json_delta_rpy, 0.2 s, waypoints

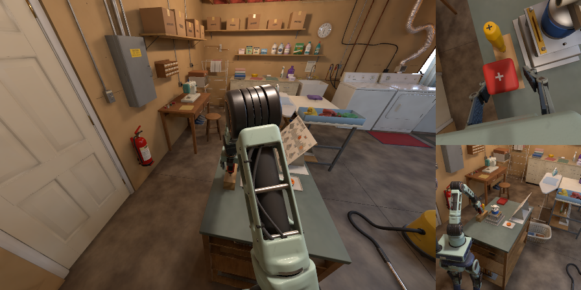R 630 -27 144, 37 -11 -92, -32 -95 -1, 78. Base. Camera 8 125 741, 82 -10 -56, -12 -99 0

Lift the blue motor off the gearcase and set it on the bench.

{"arm": {"position": {"x": 0.2, "y": 0.0, "z": 34.8}, "rotation": {"roll": 0.0, "pitch": -0.2, "yaw": 0.0}}, "base": {"forward": -0.1, "left": -0.1, "turn_left": 0.0}}
